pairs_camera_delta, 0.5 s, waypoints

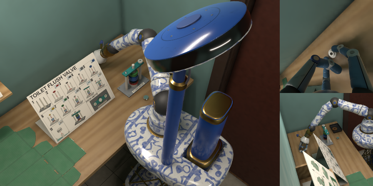R -301 -191 1997, -61 26 75, 69 64 34, 36, tips 0 29 102, 21 12 146, -22 12 146. Base. Camera 1472, 0 -63 -78

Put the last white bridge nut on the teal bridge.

position x=+0 y=+0 z=+0 grip=+7 thumb thumb_x=+0 thumb_y=+0 thumb_z=+0 index index_x=+5 index_y=+3 index_z=+0 middle middle_x=-4 middle_y=+3 middle_z=+0 | base forward=+0 left=+0 turn_left=+0.0
